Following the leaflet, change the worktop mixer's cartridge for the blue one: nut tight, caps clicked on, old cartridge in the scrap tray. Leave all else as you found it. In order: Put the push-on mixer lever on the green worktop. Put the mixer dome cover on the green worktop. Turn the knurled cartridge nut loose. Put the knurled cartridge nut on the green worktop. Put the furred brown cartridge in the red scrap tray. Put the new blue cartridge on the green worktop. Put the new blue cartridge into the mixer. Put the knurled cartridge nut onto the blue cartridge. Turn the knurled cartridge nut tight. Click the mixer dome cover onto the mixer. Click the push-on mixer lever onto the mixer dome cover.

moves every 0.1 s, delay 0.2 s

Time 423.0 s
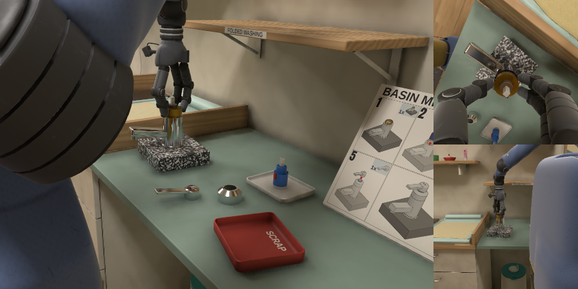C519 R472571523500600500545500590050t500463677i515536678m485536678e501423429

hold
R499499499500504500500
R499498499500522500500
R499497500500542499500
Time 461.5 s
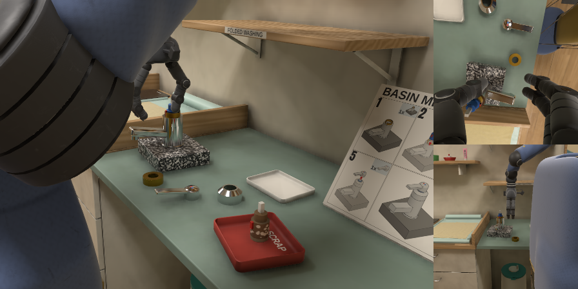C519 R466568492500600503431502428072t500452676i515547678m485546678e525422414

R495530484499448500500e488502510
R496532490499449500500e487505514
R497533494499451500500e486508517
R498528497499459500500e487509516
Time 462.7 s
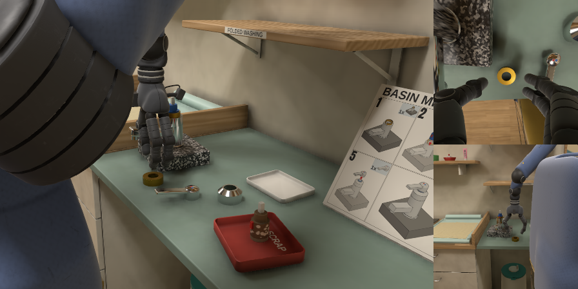C519 R464593484500600500547500412071t500453676i515547678m485546678e516427426

R500523501501500500500t500512500i500488500m500488500
R498510500t500511500i500488500m500488500
Rt500503500i500498500m500498500
R498499499t500510497i500493498m500492498
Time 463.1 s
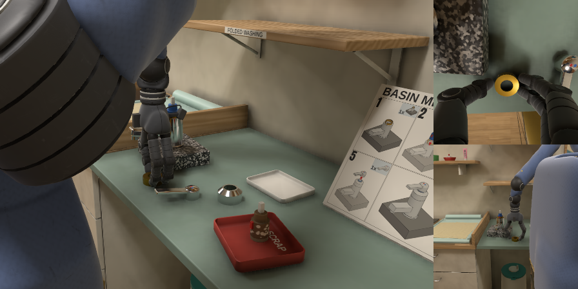C519 R465604485500600500547500412043t500467677i515532678m485533678e521437432

Rt500520493i500487496m500485495
Rt500525491i500483495m500480494
Rm500480494
Rt500525491i500482494m500477493
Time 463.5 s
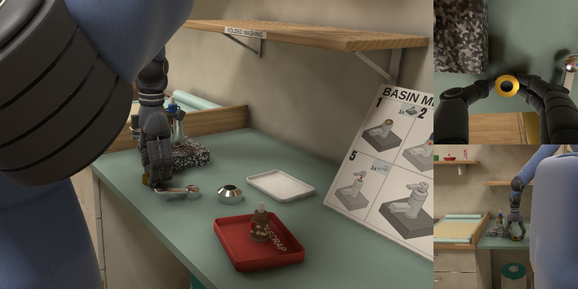C519 R465604484500600500547500412039t500469676i515530677m485533678e521437432

hold
hold
Ri500482495e507506501
Re517514502
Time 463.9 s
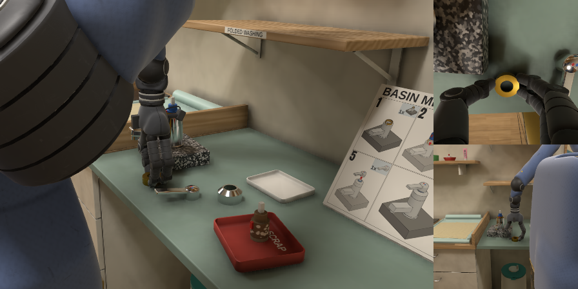C519 R465604484500600500547500412039t500469676i515529677m485532678e521437432

Re524521502
Re525524502
Re525525502
Re523526503
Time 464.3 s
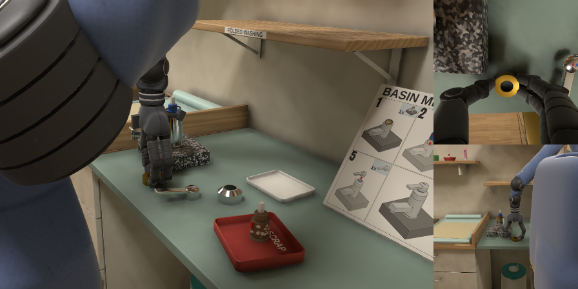C519 R465604484500600500547500412039t500469676i515529677m485532678e529444432

R499500499e522526503
Re521526502
Re520528502
Re519530503
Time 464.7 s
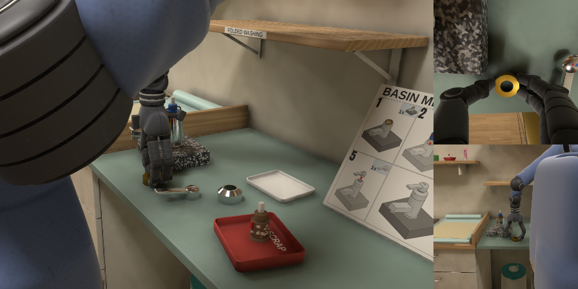C519 R465604484500600500547501412039t500469676i515529677m485532678e539454432

R499495500e515522501
R498484500e508504496
R498472500500496499500
R498461500500487499500
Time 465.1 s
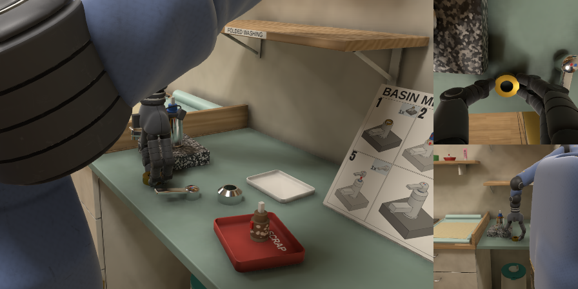C519 R465601484500600500547501412039t500469676i515529677m485532678e545462431

R499455503500477500500
R500452508499469500500
R501450515499465500500e487461482
R502448522500462500500e482460482
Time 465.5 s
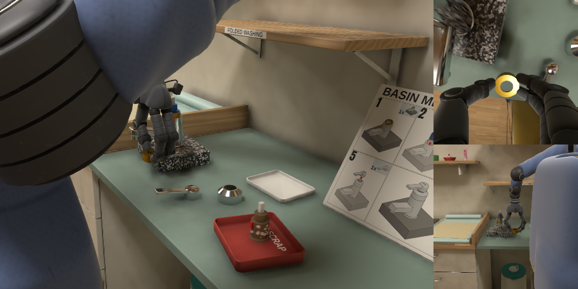C519 R465586485500600501567500426039t500469676i515529677m485532678e544452426

R503449529500461500500e479464485
R504455535500460500500e476470491
R505462541500460500500e472475498
R506474548500460500500e467482507
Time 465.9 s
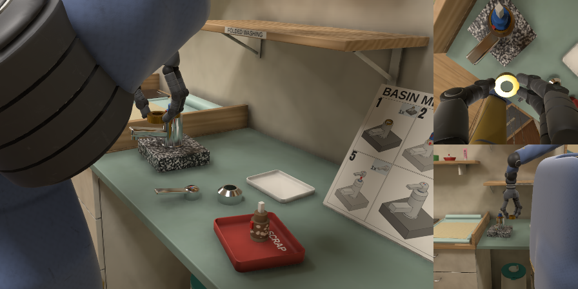C519 R467564495500600500596500473039t500469676i515529677m485532678e536435419

R507486551500461500500e459485512
R506494546500467500500e462492514
R505498536501475500500
R503500520501486500500
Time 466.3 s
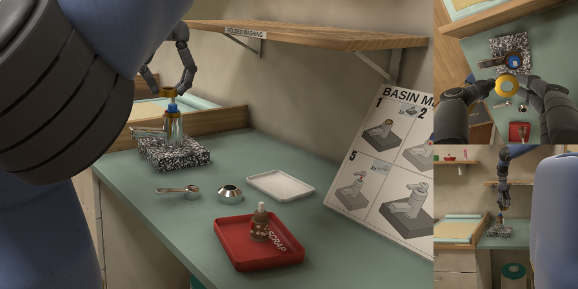C519 R471555518500600499594500535039t500469676i515529677m485532678e517425423

hold
hold
R499499498502500499500
hold
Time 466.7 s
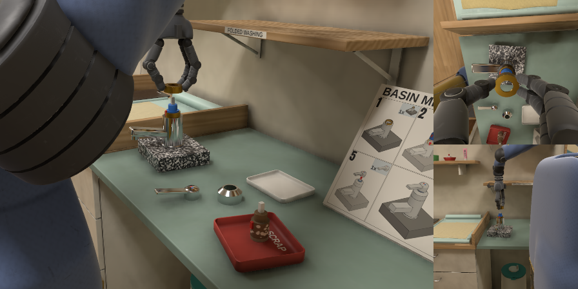C519 R472555523500600499588500547039t500469676i515529677m485532678e514426425

hold
R498509502499500500500
R498519504498500499500
R498524504
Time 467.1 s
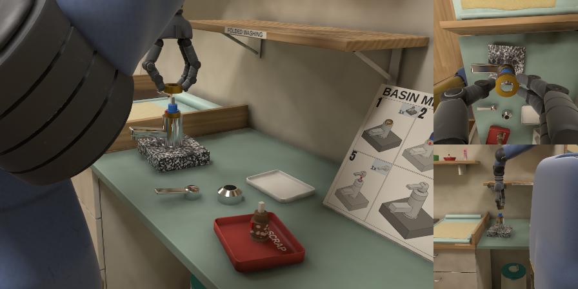C519 R472557523501600500588499547039t500469676i515529677m485532678e513426426

R498523502
R498518500
R499512499
R499510499
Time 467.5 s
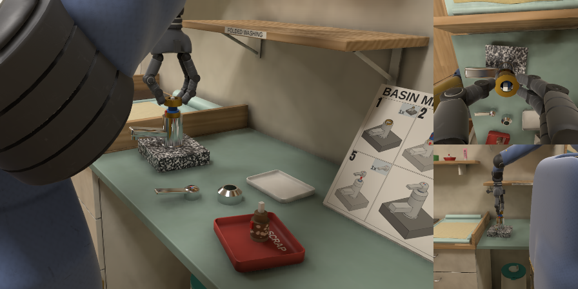C519 R472567525501600499588499547039t500469676i515529677m485532678e513432431

R499509499500504500500
R500508499500522500500
R501507500500542500500
R502506502500551500500
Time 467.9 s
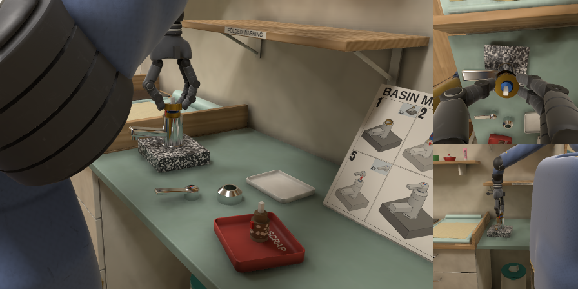C519 R472569524501600498594500535039t500470675i515529678m485533677e515434433

R501501502500553499500
R501498501501554499500m500479495
R501498501501554499500
R501499500500552500500
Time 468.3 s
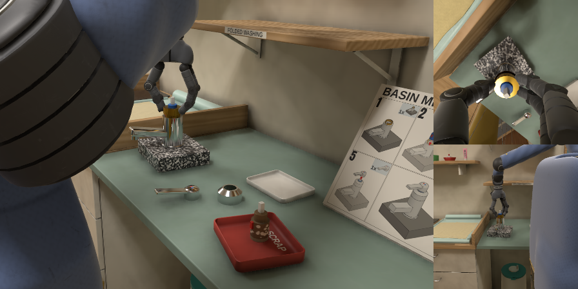C519 R473571525500600498591499460038t500469676i515528677m485533677e525445435

R501499500500551500500e516520504
R501499500500551500500
R500499499500551500500
R500499499500551499500
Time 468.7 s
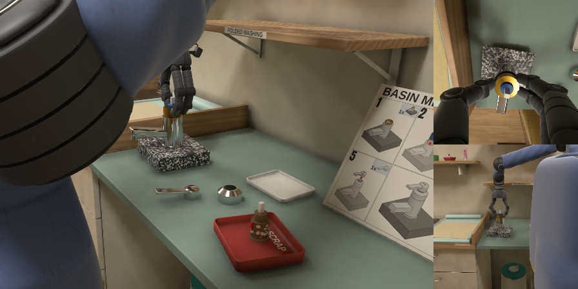C519 R474571524499600498538499408038t500470676i515528678m485533678e532453436

R499499499500551499500
R499499499500551499500e511518502
R499499499500550500500
R498499499500549500500i500482494m500477493
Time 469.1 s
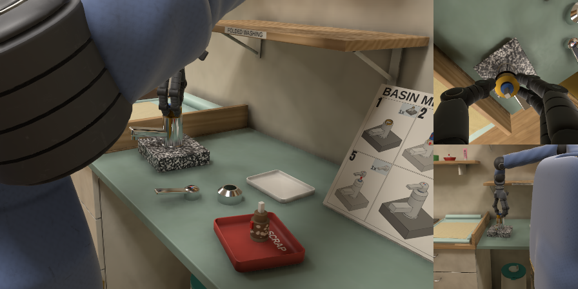C519 R474571524498600500465499406038t500470676i515529678m485533678e538461436

R498499500500548499500
R497499500500547499500e504514504
R497500500500546499500
R497499501500544499500e499505503
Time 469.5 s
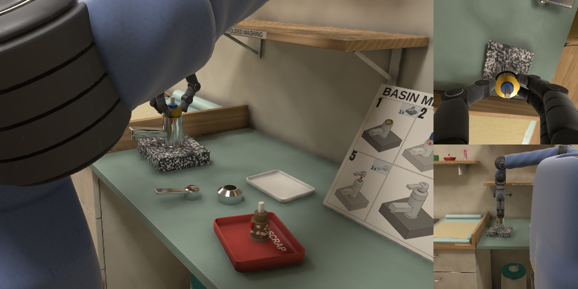C519 R474571523498600501412499452038t500470676i515529678m485533678e542468437

R497499501500543499500e495494501
R497499502500543499500
R497499502500543500500e499505503
R497499503500544500500e495495501
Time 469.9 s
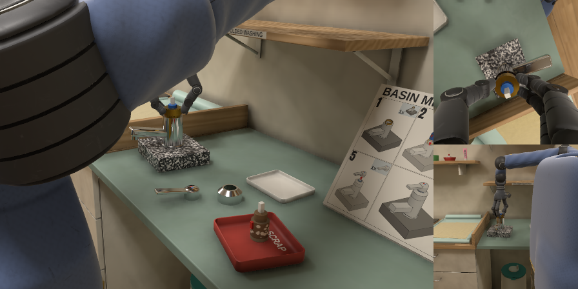C519 R473571522500600502401499515038t500470676i515529677m485533677e542469438

R498499503500545499500e493494502
R497499503500545499500
R498499503500544500500e495496502
R499499503500546500500e494493501
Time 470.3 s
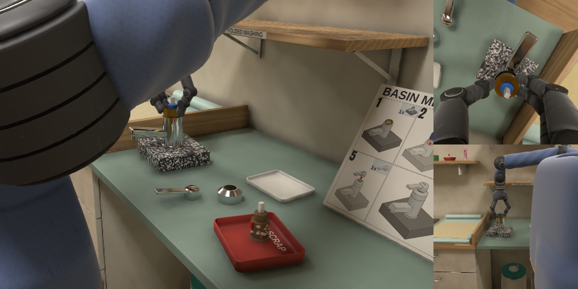C519 R472571522501600502430499572038t500469676i515528677m485532677e541469438

R499499504500549499500
R499499504500549499500e496502503
R500499503500547500500t500526491i500484495m500480495e495495501
R500499503500543500500
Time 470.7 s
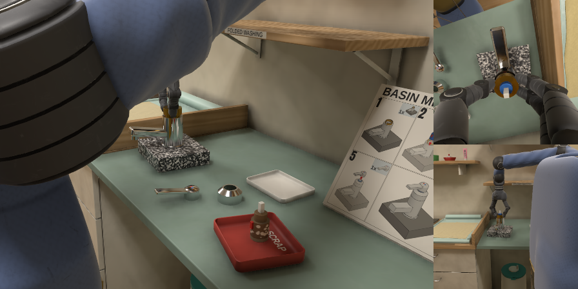C519 R472571523501600501493500600038t500468676i515527677m485532677e539468439

R500499502500527500500
hold
hold
hold
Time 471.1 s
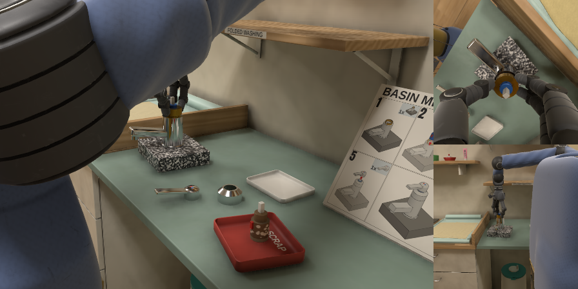C519 R471571524501600500533500594038t500468676i515527677m485532677e538468440

Rt500514496i500492498m500490498
Rt500499500i500499500m500499500
Rt500498500i500501500m500501500
Rt500498500i500503500m500503500
Rt500498500i500504500m500504500
Rt500497500i500508500m500505500
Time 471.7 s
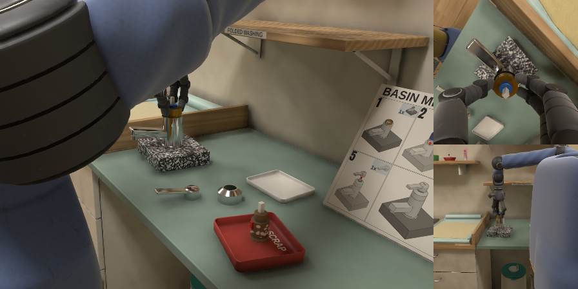C519 R472571524501600500533500594043t500465676i515528677m485533677e538468440

Rt500496500i500507500m500503500
hold
R499499500500490500500t500499500e494483496
R501499499500472501500i500502500e492472492
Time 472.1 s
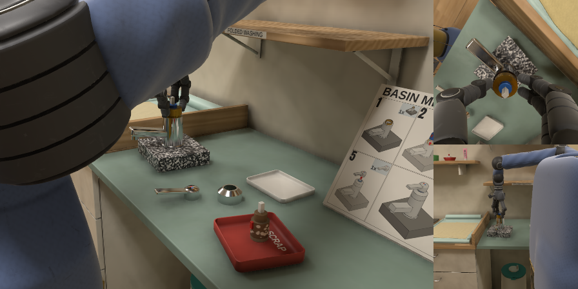C519 R472571524501600500533500595052t500461676i515535677m485537677e538468440

R502498498500459501500i500501501m500500501
R502499498500453501500e497485494
R502500499500451501500
R500499500500451501500e492483495
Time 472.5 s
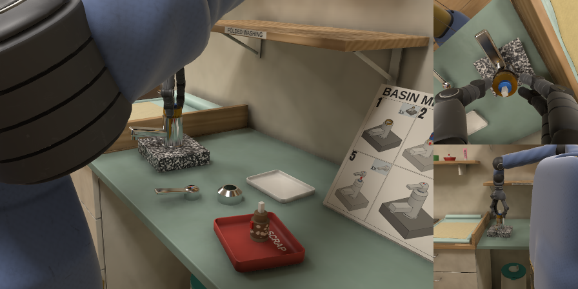C519 R473571524501600500489500599054t500461676i515538678m485537678e535458437

R499498501500451501500
R499498500500453500500
R500499500500456500500
R499499500500457500500
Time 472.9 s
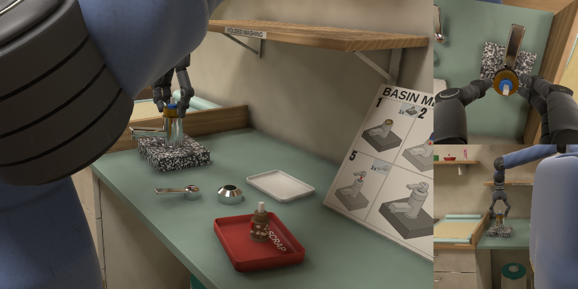C519 R473571524500600500425500567054t500461676i515538678m485537678e531451435

R500499500501454500500
R499498500501450501500
R499498500500448500500
R498499500500448500500
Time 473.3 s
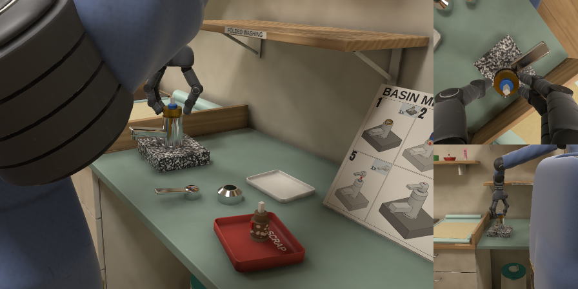C519 R473571524500600500400500505054t500461676i515538678m485537678e527445434

R498499500500448500500e482482496
R499498500501448500500
R498498500501448501500e481482496
R498498500500447501500
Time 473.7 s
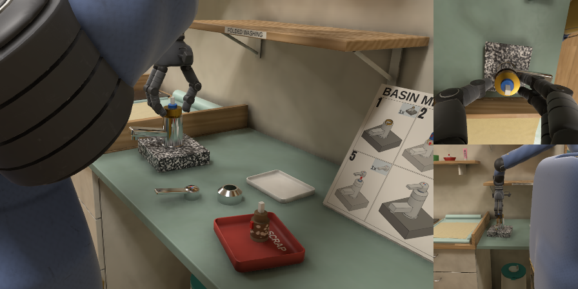C519 R473571524500600500425500433054t500461676i515538678m485537678e519437432

R498498500500446500500
R499499500501445500500e477484496
R499499499501445501500
R499498499500446501500e475485496
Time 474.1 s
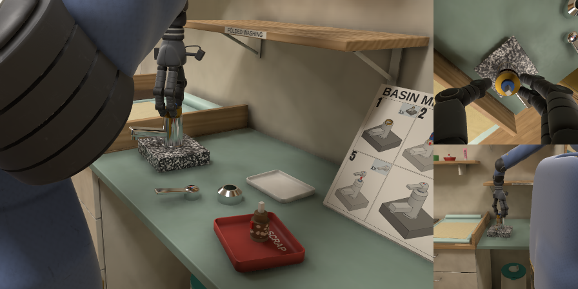C519 R473571525500600500496500400054t500461676i515537678m485537678e508429431

R499498499500450500500
R498499499501455500500e489495499
R499499499501458501500e504502501
R500499499500459501500e506504502
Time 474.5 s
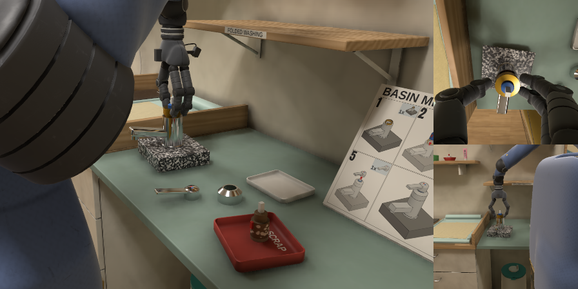C519 R472571524501600499567499426054t500461676i515537678m485537678e499423429

R500499499500459500500e502502501
R499499499500469500500
R498498499500485500500
hold
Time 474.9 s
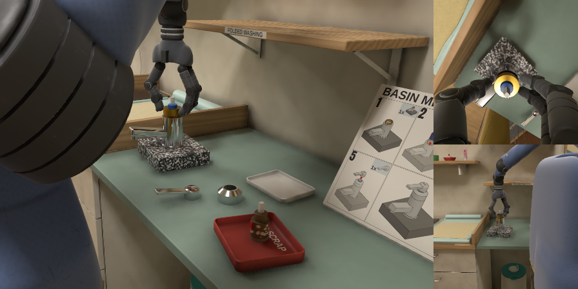C519 R473571524500600500597500477054t500461676i515537678m485537678e499423429

R499499499
hold
hold
hold
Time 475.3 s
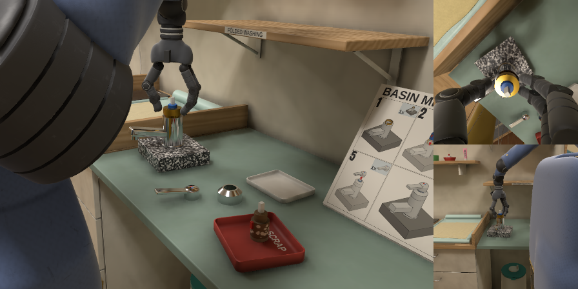C519 R472571524500600500599500484054t500461676i515537678m485537678e499423429

R500499499
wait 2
R499499499i500499500m500499500
Rt500509501i500490500m500490500
Rt500511501i500489500m500489500
Rt500503499i500497499m500497499
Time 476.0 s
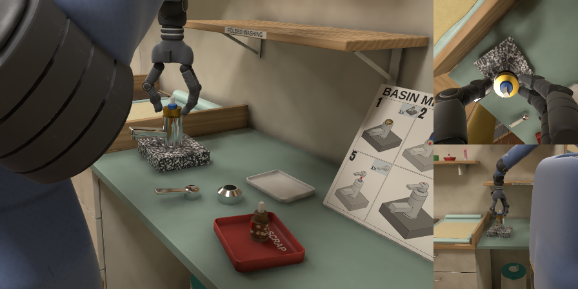C519 R473571524500600500599500483053t500461676i515537678m485537678e499423429

Rt500509496i500494497m500492497
Rt500518493i500487496m500485495
Ri500488497
R499498499500514500500t500519494i500487496m500483495
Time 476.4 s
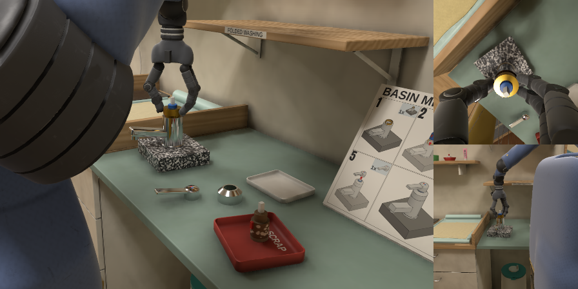C519 R473571524500600500599500483041t500467676i515530677m485532678e499423429

R499498500500536500500t500522493i500485496m500481495
R500498500500551500500t500522492i500484495m500480494
R500498500500555500500
R499498500500555500500
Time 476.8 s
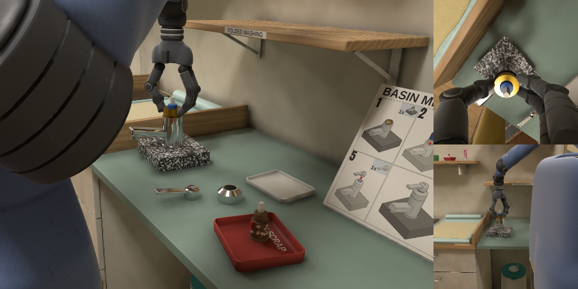C519 R473571524500600500587500452040t500468676i515529677m485532678e506427430

R499498500500555500500e523520507
R499498500500555499500
R499498500500554499500
R499499501500553500500
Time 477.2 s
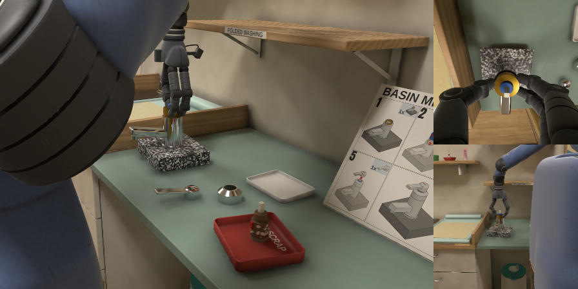C519 R473571524500600500525500403039t500468675i515529677m485532678e517434432

R499499501500552500500e519521506
R499499501500552500500
R498499501500552499500
R498499501500553499500e514522506
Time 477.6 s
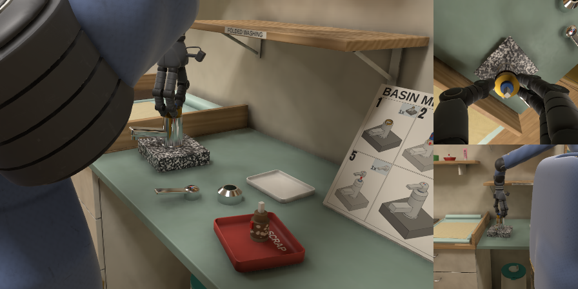C519 R473571524500600500450500414039t500469675i515530677m485532678e526443433

R498499501500553500500
R499499502500552500500e513521505
R499499502500551499500
R499499502500551499500
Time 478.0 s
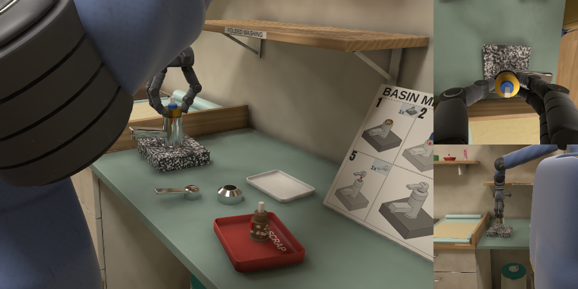C519 R473571523499600500404499474039t500469675i515530677m485532678e533452435

R499499502500550499500e509520506
R499499502500550499500
R499499503500551499500e506516505
R500499502500551500500
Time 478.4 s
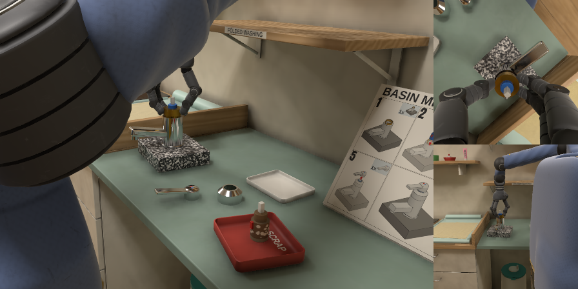C519 R473571523500600500411500545039t500469675i515530677m485532678e537460437

R500499502500550499500
R501499502500550499500e504517505
R501499502500550499500
R501499501499550500500e504515504
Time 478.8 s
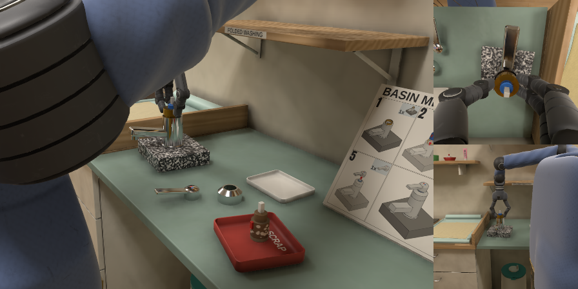C519 R472571523500600500465500594039t500468675i515529677m485531677e540467438

R501499501500544500500
R501499501500526499500
hold
R501499500500502500500
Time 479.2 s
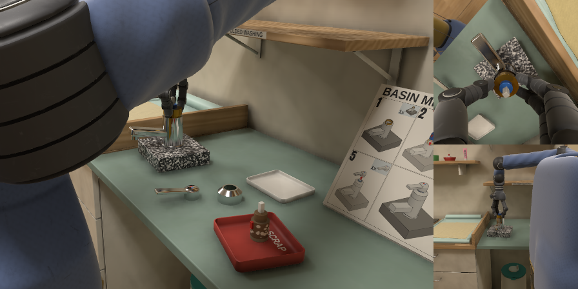C519 R472571523500600500530500595039t500467675i515528677m485530677e541472440

hold
hold
Rt500515496i500491498m500488497
Rt500504499i500498499m500497499
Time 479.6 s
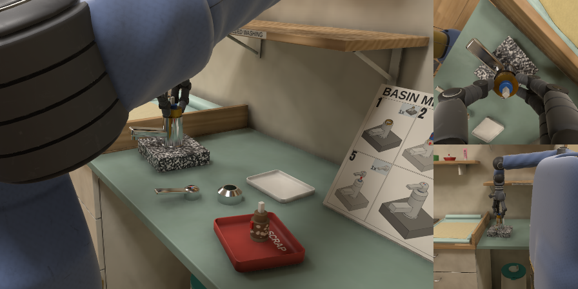C519 R472571523500600500533500594040t500467676i515528677m485530677e541472440

Rt500499500i500501500m500501500
Rt500498500i500502500m500502500
Rt500497500i500504500m500504500
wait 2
R499499499
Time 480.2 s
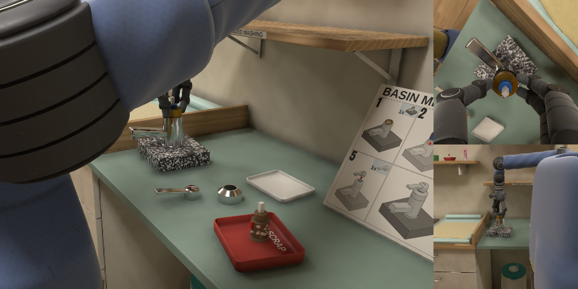C519 R473571524500600500533500594047t500463676i515531677m485533677e541472439

R499499499500494500500i500503500m500502500
R499499499500475500500i500504501
R499499499500458500500t500499501e495487498
R499499500500452500500m500501501
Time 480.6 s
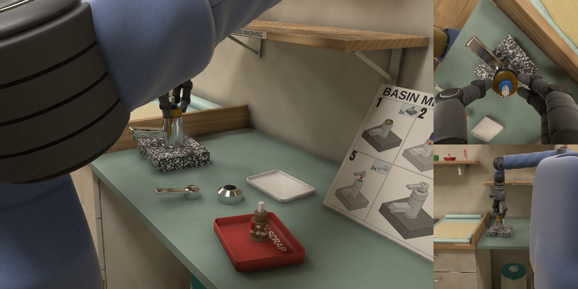C519 R473572523500600500526500597050t500462676i515534677m485536677e541471439

R499498500500451500500i500501500
R500499500500450500500i500501500e495486496
R500499500501450500500
R500498500501451500500
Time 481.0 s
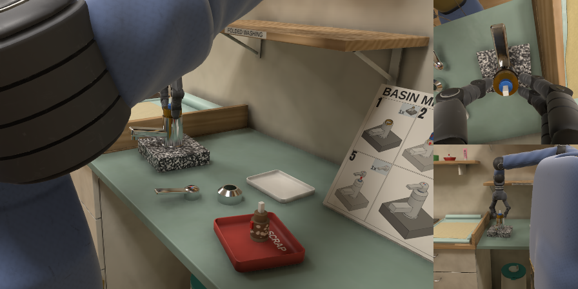C519 R473571523500600500456500590053t500461677i515537678m485537678e538464438

R499498500500451500500e492484497
R500499500500451500500
R499499500500450500500e490483497
R499499500500450500500
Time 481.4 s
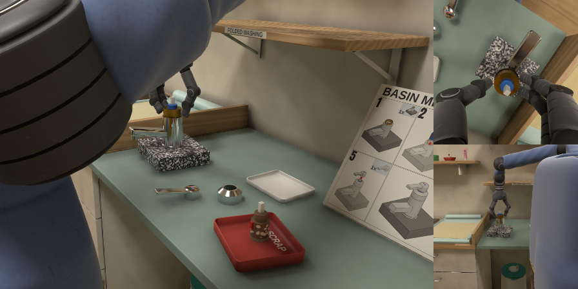C519 R473571524500600500407500537053t500461677i515537678m485537678e535457436

R498498500500450500500e488483497
R498498501500449501500
R499498501500448501500e487482496
R499499500501448500500
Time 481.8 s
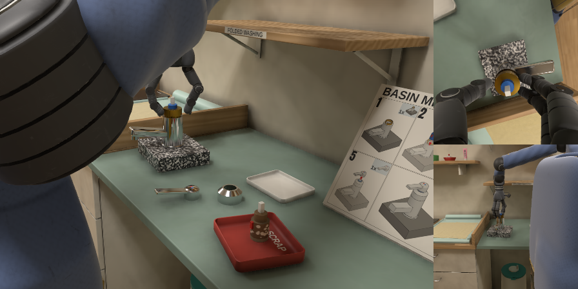C519 R473572524500600500407500464053t500461677i515537678m485537678e530449435

R498498500501448500500
R498499500500448500500e483482496
R498499499500448501500
R498498499501448501500e482481495
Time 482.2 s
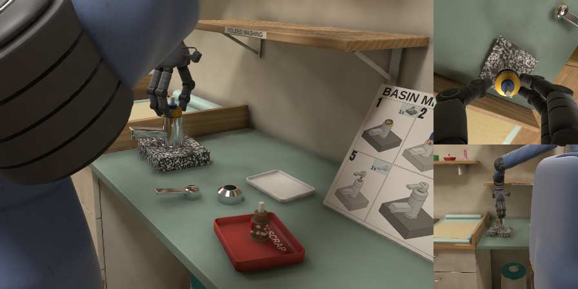C519 R473571524500600500459500409053t500461677i515537678m485537678e522440433

R499498499501448500500
R499498499501447500500
R498499499500446500500
R498499499500446501500e476484496
